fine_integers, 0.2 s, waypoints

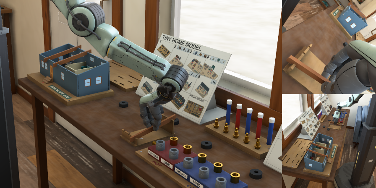R 525 166 39, 4 20 -98, -87 49 6, 4, tips 19 45 148, 30 67 150, 8 68 149, -13 48 76. Base. Camera 1100 -1196 721, -39 85 -36, 91 42 2
52538,16594,3875,-15092,25887,2306,351,1943,4475,14787,3046,6712,14980,782,6759,14904,-1337,4849,7618,0,0,0

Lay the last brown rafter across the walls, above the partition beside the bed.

52546,16597,4765,-15091,25882,2301,14,2149,5797,14355,2946,5912,14780,735,6184,14669,-1338,4847,7405,13,-2,4
